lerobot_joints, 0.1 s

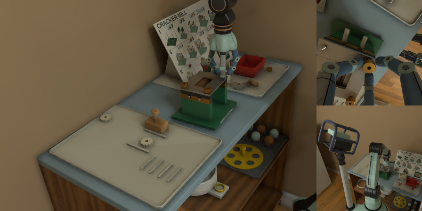R joints 16 13 112 3 48 -172, 407 -114 142, -1 1 -100, -90 43 1, 27, tips 0 -22 147, 19 11 147, -19 11 146. Torso joints 279. Base. Camera 303 1030 713, 25 -82 -52, -97 -24 -9
{"j1.pos": 15.7, "j2.pos": 13.5, "j3.pos": 111.9, "j4.pos": 3.2, "j5.pos": 47.8, "j6.pos": -172.0, "grip.pos": 19, "thumb_x.pos": 0.0, "thumb_y.pos": -21.5, "thumb_z.pos": 147.1, "index_x.pos": 18.7, "index_y.pos": 10.9, "index_z.pos": 147.0, "middle_x.pos": -19.3, "middle_y.pos": 10.8, "middle_z.pos": 146.3, "t1.pos": 278.5, "forward.pos": 0.0, "left.pos": 0.0, "turn_left.pos": 0.0}

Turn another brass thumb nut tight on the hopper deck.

{"j1.pos": 15.7, "j2.pos": 13.5, "j3.pos": 111.9, "j4.pos": 3.2, "j5.pos": 47.8, "j6.pos": -172.0, "grip.pos": 12, "thumb_x.pos": 0.0, "thumb_y.pos": -15.6, "thumb_z.pos": 146.1, "index_x.pos": 13.6, "index_y.pos": 7.8, "index_z.pos": 146.4, "middle_x.pos": -15.3, "middle_y.pos": 8.8, "middle_z.pos": 146.3, "t1.pos": 278.5, "forward.pos": 0.1, "left.pos": 0.2, "turn_left.pos": 0.0}
